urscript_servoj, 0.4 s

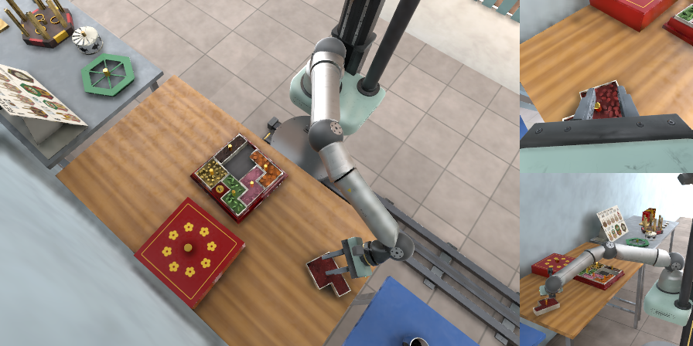R joints -27 76 63 58 -106 100 -61, 594 428 90, 58 -48 -66, -64 -77 0, 36. Torso joints 445. Base. Camera 835 353 1141, -30 -25 -92, -65 76 0
servoj([-0.4646, 1.3262, 1.0962, 1.0171, -1.8420, 1.7454, -1.0627])
rq_move(172)
set_torso([0.445])
set_base([0.000, 0.000, 0.0000])

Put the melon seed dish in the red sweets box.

servoj([-0.5565, 1.3714, 1.0803, 0.8612, -1.8552, 1.7347, -1.1100])
set_torso([0.444])
